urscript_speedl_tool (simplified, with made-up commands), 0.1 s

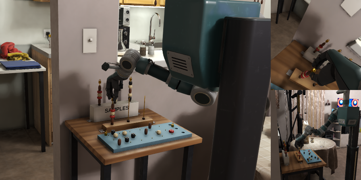R -80 420 1389, -3 100 4, -51 -5 86, 16, tips 15 31 124, 23 63 126, 7 62 125, -10 41 66, -22 39 59. Base. Camera 574, 1 26 96, 100 -5 0

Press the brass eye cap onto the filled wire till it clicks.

speedl(in_tool([0.000, 0.000, 0.000, 0.00, 0.00, 0.00]), a=5)
rq_move(235)
set_thumb([0.000, 0.020, 0.000])
set_index([0.000, -0.020, 0.000])
set_middle([0.000, -0.020, 0.000])
set_ring([0.000, 0.000, 0.000])
set_little([0.000, 0.000, 0.000])
set_base([0.000, 0.000, 0.00])
